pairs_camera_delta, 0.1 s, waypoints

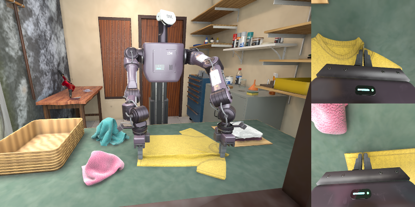R -71 248 747, 0 96 27, -4 -27 96, 5. L 319 245 764, -1 96 27, 5 27 -96, 4. Base. Camera 453, 0 -96 -27

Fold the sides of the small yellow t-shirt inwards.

R: position x=+0 y=-19 z=-6 rotation rx=-0.1 ry=-0.6 rz=+0.2 grip=-5 | L: position x=-1 y=-19 z=-7 rotation rx=-0.1 ry=-0.4 rz=-0.2 grip=-3 | base forward=+0 left=+0 turn_left=+0.0
